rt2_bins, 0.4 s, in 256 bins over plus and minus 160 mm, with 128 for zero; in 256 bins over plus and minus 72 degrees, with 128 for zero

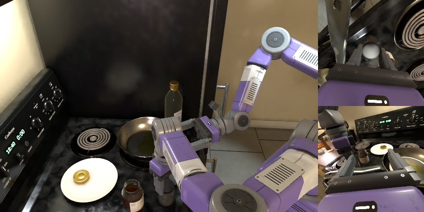R 389 275 169, 34 94 -8, 94 -34 0, 94. L 320 403 97, 0 0 -100, -4 100 0, 49. Camera -84 773 786, 62 -53 -58, -65 -76 -1

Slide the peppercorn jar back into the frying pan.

0 128 128 128 128 128 128 0 129 128 114 128 128 128 65
